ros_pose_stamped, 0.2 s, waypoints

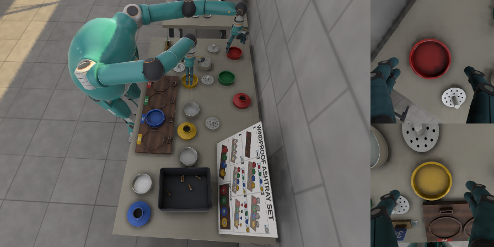R 462 97 80, 1 0 -100, 26 -97 0, 122, tips 0 -70 145, 12 69 147, -12 69 147. L 675 422 74, 9 -7 -99, -58 -82 0, 122, tips 0 70 145, 12 -69 146, -12 -69 147. Base. Camera 701 -698 992, -16 45 -88, 95 31 -1
right_pose: {position: {x: 0.4623, y: 0.0972, z: 0.0798}, orientation: {x: -0.991, y: -0.131, z: -0.005, w: 0.000}}
right_gripper: {position: 0.1223}
right_thumb: {thumb_x: 0.0000, thumb_y: -0.0703, thumb_z: 0.1453}
right_index: {index_x: 0.0115, index_y: 0.0692, index_z: 0.1469}
right_middle: {middle_x: -0.0115, middle_y: 0.0690, middle_z: 0.1468}
left_pose: {position: {x: 0.6754, y: 0.4219, z: 0.0737}, orientation: {x: 0.952, y: -0.302, z: 0.053, w: 0.018}}
left_gripper: {position: 0.1218}
left_thumb: {thumb_x: 0.0000, thumb_y: 0.0699, thumb_z: 0.1452}
left_index: {index_x: 0.0115, index_y: -0.0689, index_z: 0.1463}
left_middle: {middle_x: -0.0115, middle_y: -0.0691, middle_z: 0.1467}
base: {forward: 0.0000, left: 0.0000, turn_left: 0.000}

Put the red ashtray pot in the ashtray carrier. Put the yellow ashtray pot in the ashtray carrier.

right_pose: {position: {x: 0.4623, y: 0.0972, z: 0.0788}, orientation: {x: -0.991, y: -0.131, z: -0.004, w: 0.001}}
right_thumb: {thumb_x: 0.0000, thumb_y: -0.0705, thumb_z: 0.1453}
right_index: {index_x: 0.0115, index_y: 0.0691, index_z: 0.1470}
right_middle: {middle_x: -0.0115, middle_y: 0.0687, middle_z: 0.1469}
left_pose: {position: {x: 0.6754, y: 0.4219, z: 0.0728}, orientation: {x: 0.952, y: -0.302, z: 0.054, w: 0.016}}
left_gripper: {position: 0.1184}
left_thumb: {thumb_x: 0.0000, thumb_y: 0.0669, thumb_z: 0.1452}
left_index: {index_x: 0.0115, index_y: -0.0659, index_z: 0.1463}
left_middle: {middle_x: -0.0115, middle_y: -0.0671, middle_z: 0.1468}
base: {forward: 0.0001, left: -0.0001, turn_left: 0.000}
